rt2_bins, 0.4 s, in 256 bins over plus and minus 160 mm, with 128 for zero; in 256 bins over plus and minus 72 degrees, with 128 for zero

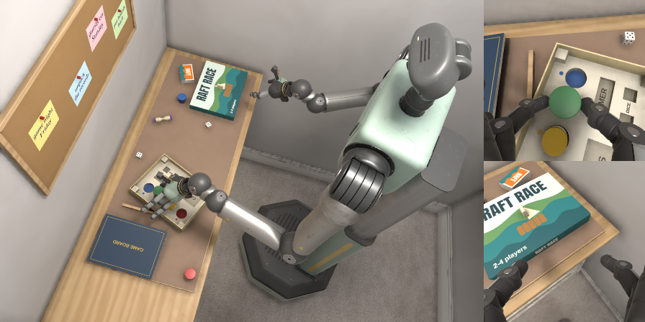R 511 -241 127, 68 -19 -71, -26 -97 0, 90, tips 0 -55 145, 23 101 131, 0 53 147, -23 101 131. L 595 368 92, 60 16 -78, 17 -98 -7, 35, tips 0 28 145, 23 -94 136, 0 -25 146, -23 -94 137. Base. Camera 231 748 1408, 12 -44 -89, -85 -51 14

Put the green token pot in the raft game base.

0 128 128 128 128 128 128 73 128 128 128 128 128 128 128 128 128 128 128 128 129 127 117 128 128 128 215 128 128 128 128 128 128 128 128 128 128 128 128 128 128 128
